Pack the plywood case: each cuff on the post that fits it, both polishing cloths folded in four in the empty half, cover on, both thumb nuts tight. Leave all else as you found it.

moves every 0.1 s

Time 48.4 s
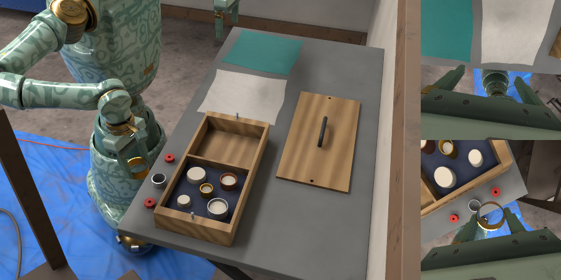C543 R449711454518598488445500416057e367651467 L511687591500600499454499411110e528642661

hold
hold
hold
hold
R512501502500504500500
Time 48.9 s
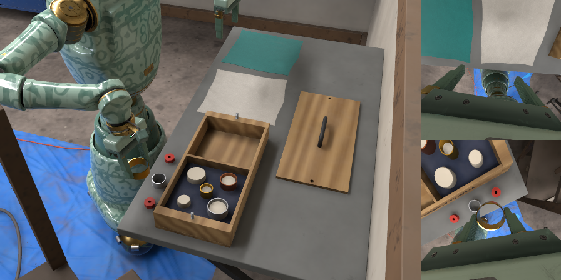C543 R449711454517598488445500417057e368651466 L511687591500600499454499411110e528642662

R525501505500509500500
R536501507500512500500
R542501508500514500500
R544500509500515500500
R544500509499515500500
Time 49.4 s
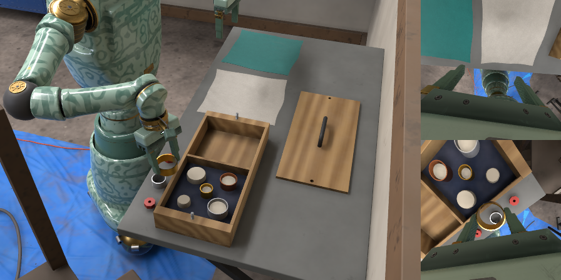C543 R470711458514598485426500432057e387660462 L511687591500600499454499411110e528642661

R544500509499515500500
R540501508500514499500
R530505506500512499500
R519509504499509500500
R509507502499505500500
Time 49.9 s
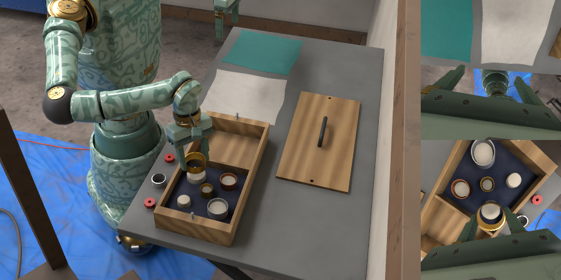C543 R486713460510598482414499450057e408665463 L511687591500600499454499411110e528642661

R502503501500502499500
hold
hold
hold
hold
hold
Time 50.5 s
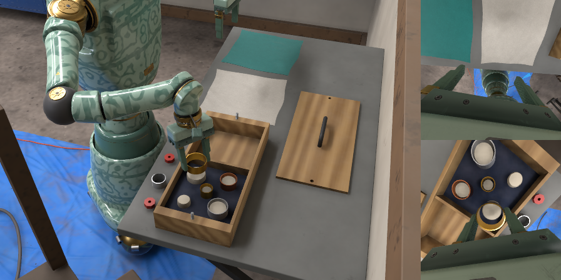C543 R486714460511598482413500450057e409665463 L511687591500600499454499411110e528642662

R500508501
R500515501
R499519501
R499518501
R499517501
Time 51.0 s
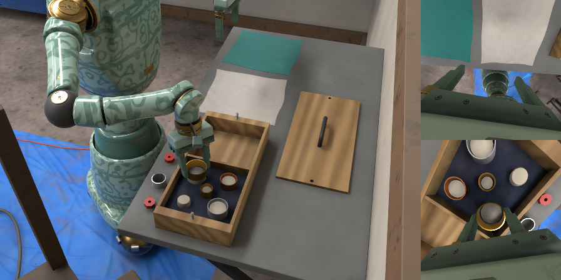C543 R486721461511598482413500450057e408668464 L511687591500600499454499411110e528642662

R500515500
R500510500
hold
R499501501
hold
R499501501500500500510
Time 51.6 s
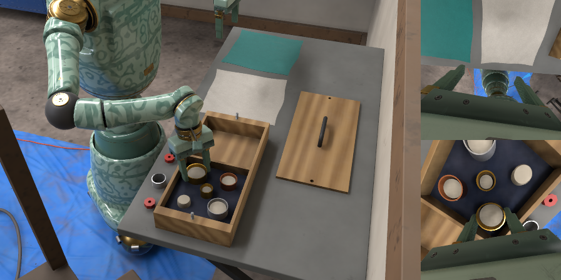C543 R486724461511598482413501450057e408670464 L511687591500600499454499411110e528642662

R499501501500500500508
hold
hold
R500499500
R500489500
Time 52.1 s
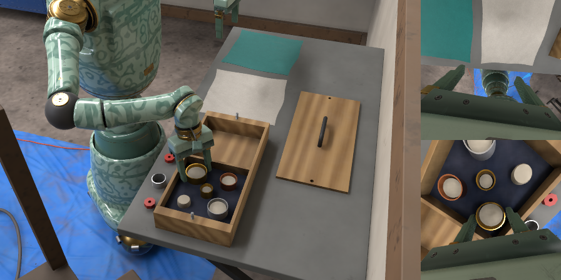C543 R486724461511598482413500450065e408670464 L511687591500600499454499411110e528642662

R497477500
R487471500502499501500
R475473501504498503500
R463484501506497504500
R456498501507497505500
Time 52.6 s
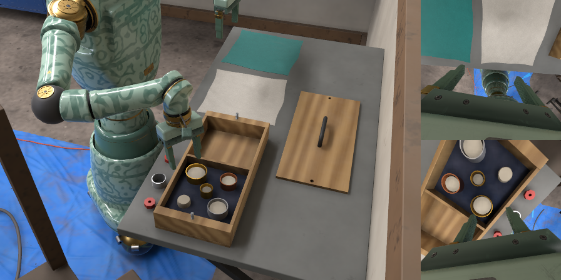C543 R477712461509599487415500448065e400663462 L511687591500600499454499411110e528642662

R455509501508497506500
R459515502508496505500
R472520502507497504500
R486521502505498504500
R495514501
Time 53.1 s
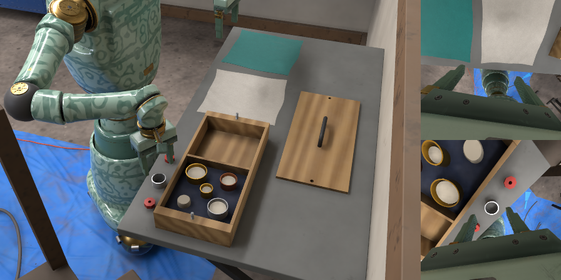C543 R460719462501600499417501444065e388662462 L511687591500600499454499411110e528642662

R499506500501499501500
hold
hold
hold
hold
hold
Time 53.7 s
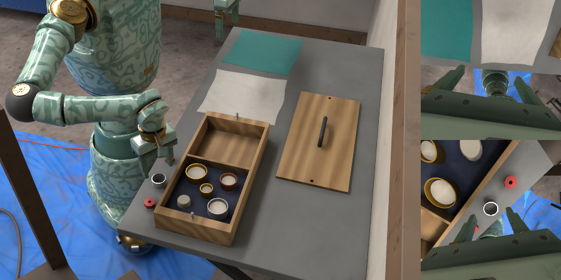C543 R460721462500600500418500443065e388662462 L511687591500600499454499411110e528642662

R499509502
R499518503
R499522502
R500522501
R499520501
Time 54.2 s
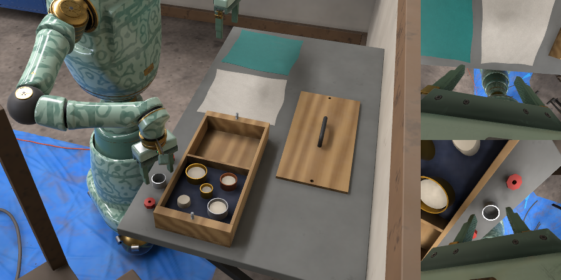C543 R460729463500600500418500443065e388665463 L511687591500600499454499411110e528642662

R499518501
R500511500
R500504500
hold
R499501501500500500467
